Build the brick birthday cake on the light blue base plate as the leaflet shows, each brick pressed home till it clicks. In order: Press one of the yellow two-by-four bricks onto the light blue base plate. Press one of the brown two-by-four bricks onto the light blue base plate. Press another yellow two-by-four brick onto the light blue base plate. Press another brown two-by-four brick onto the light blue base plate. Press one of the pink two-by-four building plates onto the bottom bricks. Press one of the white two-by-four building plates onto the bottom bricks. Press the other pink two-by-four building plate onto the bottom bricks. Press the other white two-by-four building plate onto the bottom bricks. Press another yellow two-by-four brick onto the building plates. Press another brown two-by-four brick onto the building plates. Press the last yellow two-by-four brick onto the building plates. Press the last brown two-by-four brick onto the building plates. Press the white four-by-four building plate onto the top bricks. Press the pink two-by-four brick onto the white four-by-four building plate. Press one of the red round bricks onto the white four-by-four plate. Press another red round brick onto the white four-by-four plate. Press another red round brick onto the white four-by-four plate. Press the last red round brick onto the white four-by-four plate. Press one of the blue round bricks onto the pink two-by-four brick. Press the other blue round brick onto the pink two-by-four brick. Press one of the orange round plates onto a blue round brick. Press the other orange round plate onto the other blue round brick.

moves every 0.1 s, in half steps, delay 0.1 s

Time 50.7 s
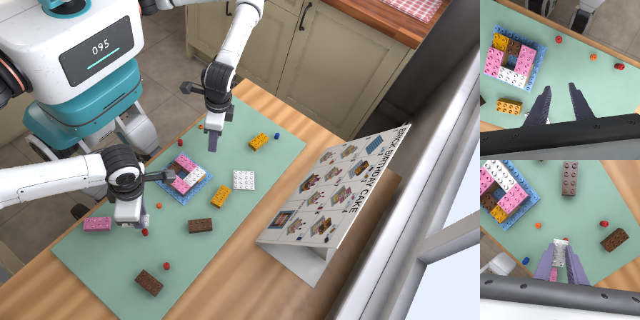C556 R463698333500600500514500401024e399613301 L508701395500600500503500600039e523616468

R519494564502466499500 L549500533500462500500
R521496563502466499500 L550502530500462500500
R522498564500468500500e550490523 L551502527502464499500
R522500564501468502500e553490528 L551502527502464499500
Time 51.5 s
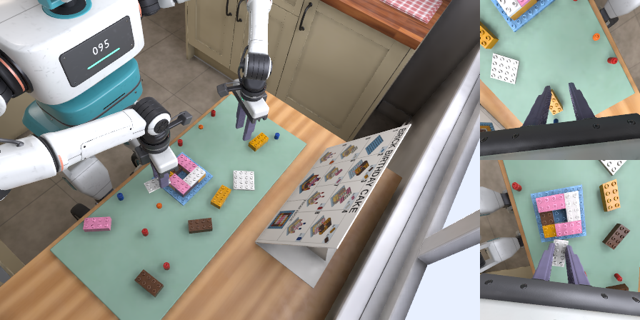C556 R472697359499600500559500419024e419611310 L529702407499600500452500587039e523618480

R520512556500470500500 L550508496499468498500e502506489
R516514547500474500500 L541508490501472497500e504508483
R509512530502482499500 L527506490502480499500
R504510514502490499500 L513506491500490500500
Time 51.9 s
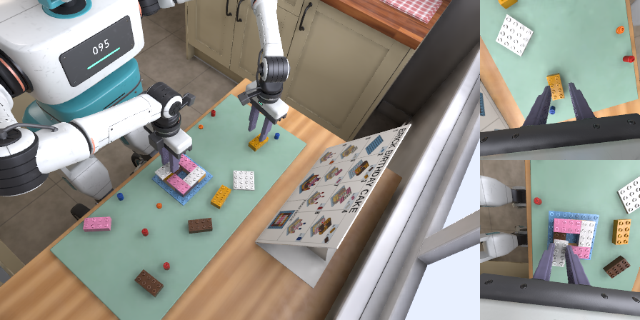C556 R476699372499600499576500435024e429612317 L540703407500600500431500573039e524619479

hold
R500502500
hold
hold
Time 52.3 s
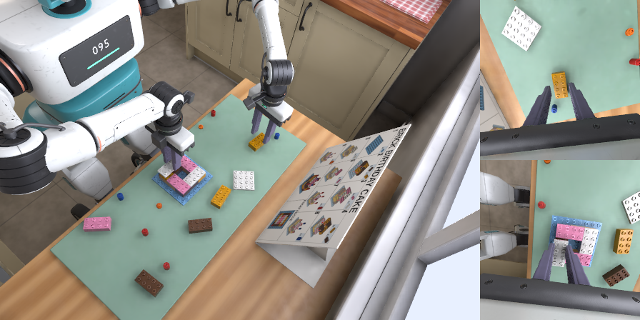C556 R476701373500600500579500438024e430613317 L542704406500600500428500569039e524620477

R500512500500500500507
R502524499
R504520500 L500508500
R507512500 L500514500
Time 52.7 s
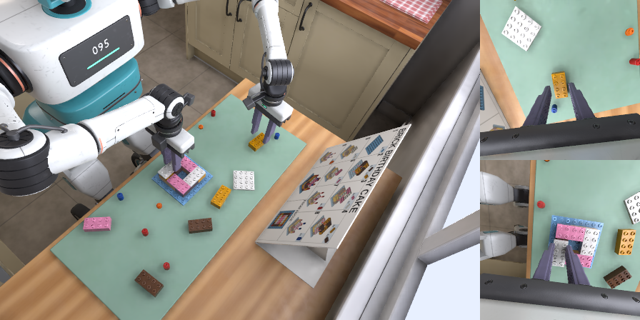C556 R477704373499600500579501438025e431615318 L542704406500600500428500569039e524620477

R503510501501500497500 L500516500
R500516500502500496500 L500516500
R499530498504500495500 L500514500
R499538498503500498500 L502510499
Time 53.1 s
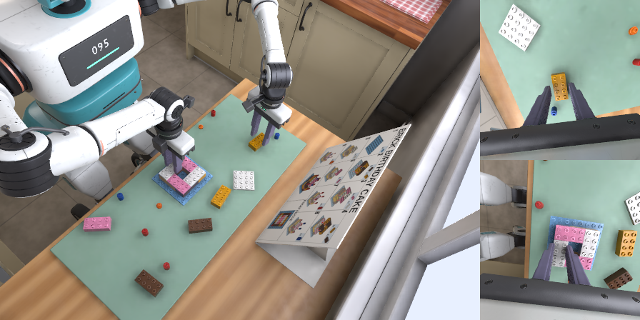C556 R477705373501600501579500438025e431615317 L541707406500600500428500569039e524621477

R499522498501500502500 L502506499
R499506498498500504500
R500502500498500504500 L502502499
hold
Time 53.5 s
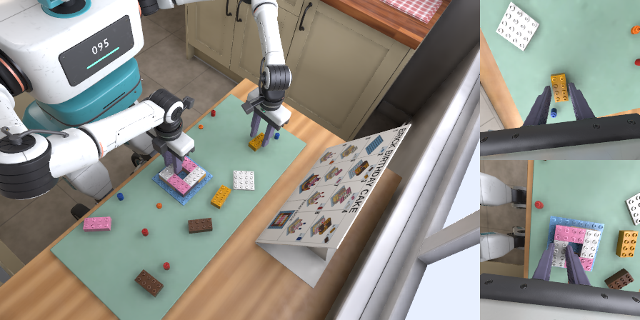C556 R477705373500600501579500438025e432616317 L542709406500600500428500569039e524622477

R500502500
hold
R500502500500500500511 L500500500500498500460
hold
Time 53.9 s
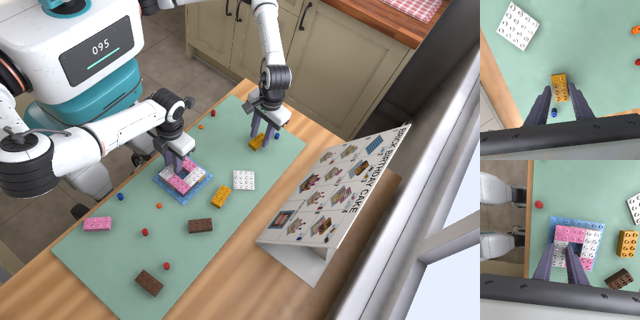C556 R477705373500600500579500438025e432616317 L541708406500600500428500569039e524622477

hold
hold
hold
hold
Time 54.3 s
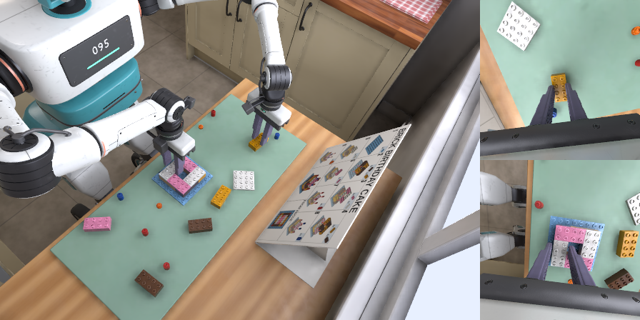C556 R477706373500600500579500438036e432616317 L541708406500600500427500569024e524622477

R499498498500502500500
R497486488500506500500
R498474471500512500504 L498498501
R497476443500522500500 L489486505
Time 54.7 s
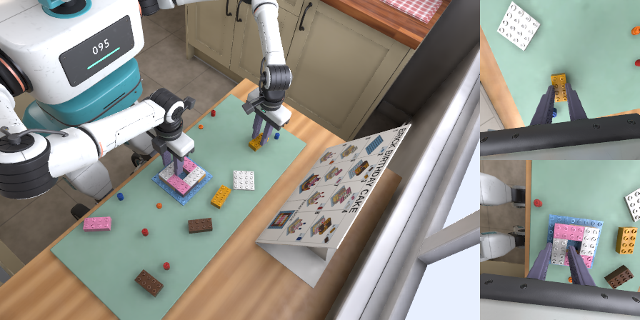C556 R477704371500600500577500436040e431615317 L541708406500600500427500569024e524622477

R496484417500530500500 L473472510
R500494403500534500500 L443466508500498500500
R507498400498536501500e453498471 L416466499500496500500
R519502404498536501500 L405472482
